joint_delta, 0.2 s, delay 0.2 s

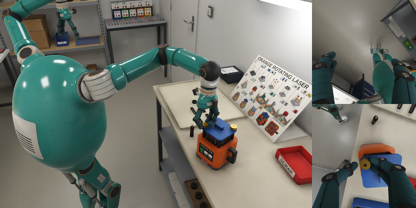R joints 99 31 99 108 82 95 83, 218 -597 182, -1 0 -100, 93 -37 -1, 28, tips 0 -23 146, 12 22 146, -12 22 147. L joints 129 94 -79 114 -51 110 -36, 300 300 391, 0 0 -100, 0 -100 0, 126, tips 0 75 145, 12 -74 147, -12 -74 147. Torso joints 485. Base. Camera -486 -869 772, 67 49 -55, 57 -82 -3

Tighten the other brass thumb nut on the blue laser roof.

R536510520499480464009501t500500500i500500500m500500500 L502501502500501502501500 B500500500
